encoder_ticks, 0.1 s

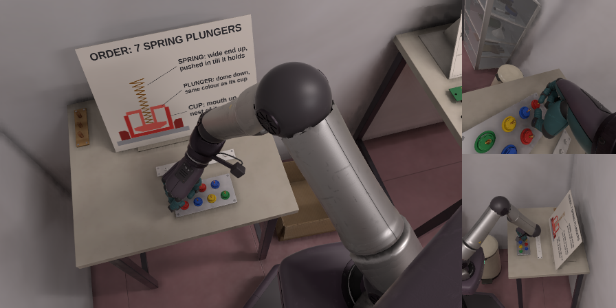R joints -39 50 -3 97 -120 -54 40, 332 374 20, -4 10 -99, -65 75 10, 4, tips 17 33 107, 18 61 107, 6 43 74, -10 41 66, -22 39 60. Torso joints 647. Base. Camera -7 271 898, 47 -3 -88, -10 -100 -2
1601,2614,2015,3152,687,1429,2498,4,17,33,107,18,61,107,6,43,74,-10,41,66,-22,39,60,647,0,0,2048

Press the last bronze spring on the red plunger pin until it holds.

1598,2601,2012,3156,682,1424,2507,4,17,33,107,18,61,108,6,43,74,-10,41,65,-21,39,59,647,0,0,2048
